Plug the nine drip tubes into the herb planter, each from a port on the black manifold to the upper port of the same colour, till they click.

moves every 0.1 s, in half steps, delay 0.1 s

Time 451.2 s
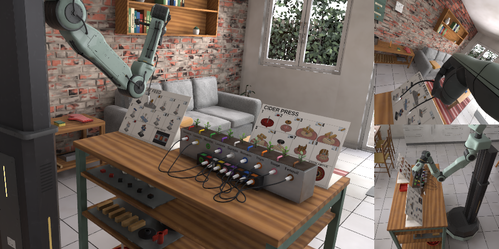C516 R455537692487595528492471595000t522548630i525563631m508554576r487552568e444567617

R442586494489486497500
R448590494487488496500
R453592494486490497500
R460594492484492496500
R469596487486492495500
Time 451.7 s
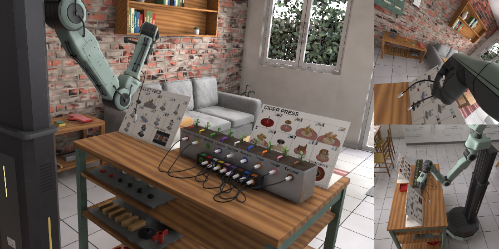C516 R442562690488598514480484597000t522548630i525563631m508554576r487552568e430579609

R474594481486494495500
R484592471486496495500
R491590463487496496500
R500586453490498499500
R507580443493498499500
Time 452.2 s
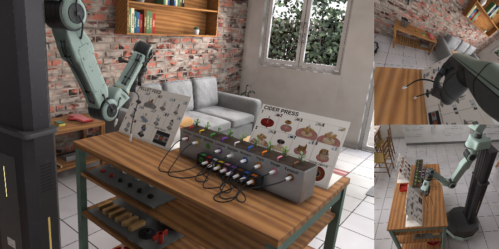C516 R438588680492600501476497597000t522548630i525563631m508554576r487552568e419588596

R511576436494500497500
R515574429
R518572426499500499500
R518570423
R517570425
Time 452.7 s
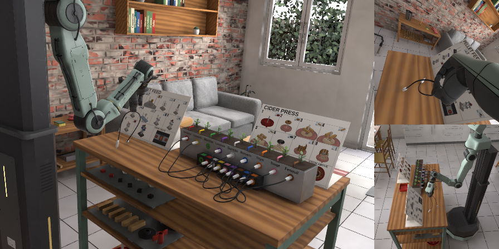C516 R443609660493600499476499597000t522548630i525563631m508554576r487552568e410595576

R518572426
R517576427
R515578432
R516578435
R516576435
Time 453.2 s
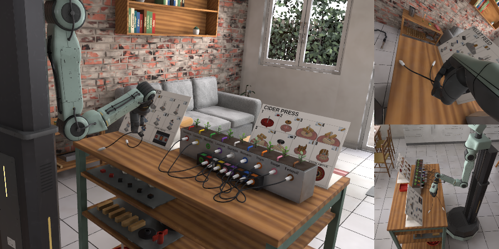C516 R447630640493600499476499597000t522548630i525563631m508554576r487552568e398596562

R514574439
R513568446
R510560455
R509550462
R508540469
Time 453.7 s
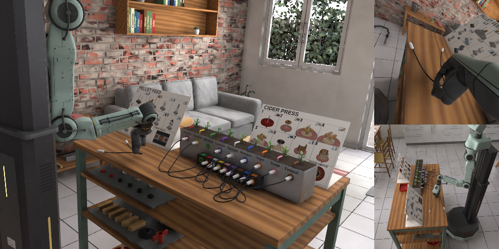C516 R451648626493600499476499597000t522548630i525563631m508554576r487552568e391596559

R505530477
R504518484
R503510491
R501506496
hold
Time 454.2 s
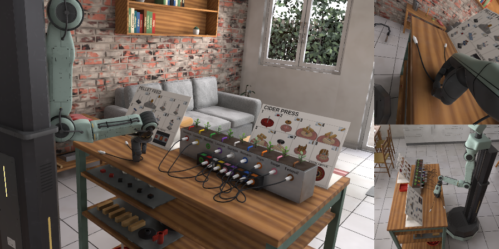C516 R452653622493600499476499597000t522548630i525563631m508554576r487552568e390596559

hold
hold
hold
hold
hold
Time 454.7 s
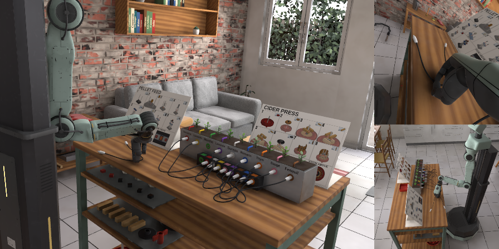C516 R452653622493600499476500597000t522548630i525563631m508554576r487552568e390596559

hold
hold
hold
hold
R514500508500512500500
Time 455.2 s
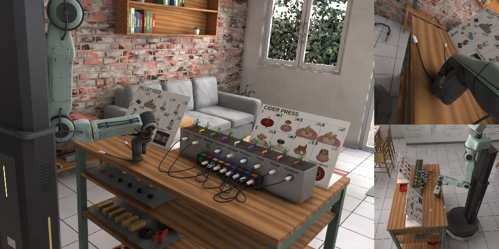C516 R452653622493600499476500597000t522548630i525563631m508554576r487552568e390596559

R529500516500524500500
R537500522500534500500
R542500526500540500500
R539500523500536500500
R530500518500528500500
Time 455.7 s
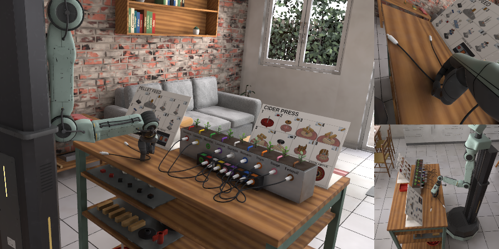C516 R462653628492600500506500600000t522548630i525563631m508554576r487552568e392596559

R516500510501516499500
R506500503500506497500
R500500500
hold
hold
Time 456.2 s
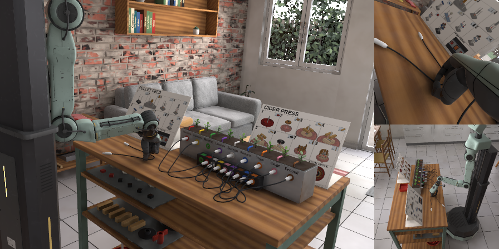C516 R464653629493600501514500599000t522548630i525563631m508554576r487552568e392596559

hold
Rt503518488i503485489m500500501r500499501
Rt501503496i500501496m500499505r500498505
Rt500485500i497519499m500499511r500499507
Rt500477501i497522500m500500509r500497509
